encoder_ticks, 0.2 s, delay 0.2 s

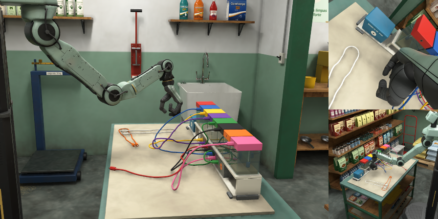R joints -14 40 76 -12 -109 26, 689 133 141, -43 3 -90, 85 -32 -42, 5, tips 22 39 129, 24 74 131, 8 53 89, -14 48 80. Torso joints 717. Base. Camera 31 -1440 595, 37 90 -24, 93 -37 2
1891,2508,2908,1907,813,2345,5,22,39,129,24,74,131,8,53,89,-14,48,80,717,0,0,2048

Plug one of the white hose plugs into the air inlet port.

1911,2496,2852,2159,861,2021,4,22,39,129,24,74,130,8,53,89,-14,48,79,717,0,0,2048
